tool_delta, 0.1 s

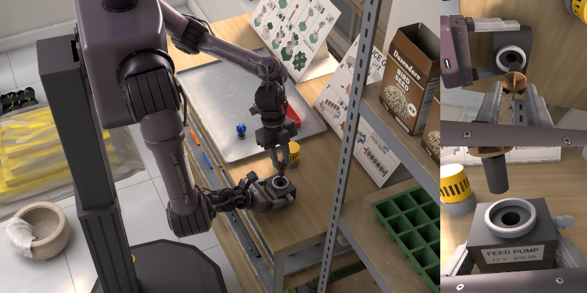R 130 1426 1153, 80 39 46, 50 0 -87, 80. L 134 1307 1167, 17 95 -27, 85 0 52, 27. Base. Camera 1454, -2 73 69, 100 3 0

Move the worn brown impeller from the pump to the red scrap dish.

R501500499500500500487 L529527475496500488494 B500500500
